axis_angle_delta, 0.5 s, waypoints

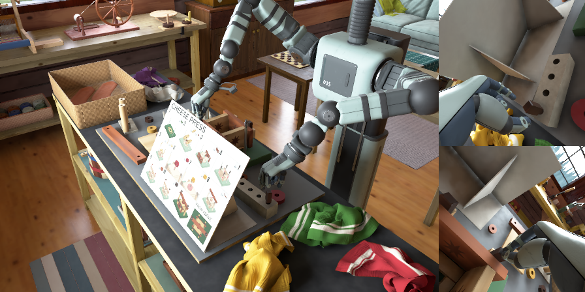R 525 -288 968, 5 -2 -100, 100 -8 5, 0, tips 11 37 104, 14 45 106, 5 37 57, -8 35 50. L 566 158 949, 0 0 -100, -92 40 0, 24, tips 13 -14 105, 13 -64 106, 5 -37 63, -8 -34 55. Base. Camera 1167 745 1633, -48 -68 -55, -82 58 0

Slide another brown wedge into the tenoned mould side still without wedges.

right position: -0.1 -0.2 0.9; rotation: 0.06 1.00 0.05 0.7; gripper: 0.1; thumb: 0.2 0.6 -0.2; index: 0.1 -0.9 -0.4; middle: 0.0 0.0 0.0; ring: 0.0 0.0 0.0
left position: 0.2 -0.1 -0.1; rotation: 0.87 0.49 0.03 0.1; gripper: 2.4; thumb: 0.0 0.0 0.0; index: 0.0 0.0 0.0; middle: 0.0 0.0 -0.1
base: 0.0 0.0 0.0
